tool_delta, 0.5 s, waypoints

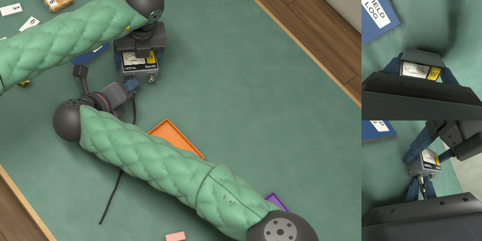R 36 1154 641, 55 47 69, 58 -81 9, 17. L 51 1156 709, 1 100 -7, 98 0 17, 85. Camera 1184, 12 89 43, 99 -13 0

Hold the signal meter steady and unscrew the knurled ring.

R500499501516500511515 L500500501501500500490
